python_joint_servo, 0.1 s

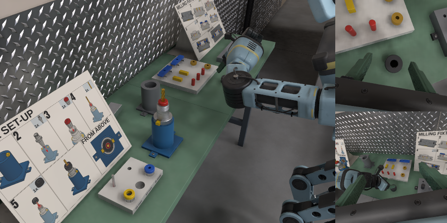R joints 56 101 26 135 -77 57 35, 401 -283 424, 83 38 -40, 41 -91 -1, 110. L joints 107 -2 -78 86 -130 82 55, 548 -141 83, 46 -26 -85, -49 -87 0, 76. Torso joints 366. Base. Camera 198 1066 739, 38 -71 -59, -88 -48 1
right.servo_j([0.976, 1.767, 0.447, 2.364, -1.347, 1.001, 0.615])
right.gripper.move(0.110)
left.servo_j([1.869, -0.026, -1.366, 1.503, -2.271, 1.432, 0.954])
left.gripper.move(0.076)
torso.move(0.366)
base.move(0.000, 0.000, 0.000)

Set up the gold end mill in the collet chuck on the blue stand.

right.servo_j([0.976, 1.766, 0.447, 2.364, -1.347, 1.001, 0.615])
left.servo_j([1.851, -0.055, -1.384, 1.467, -2.294, 1.401, 0.951])
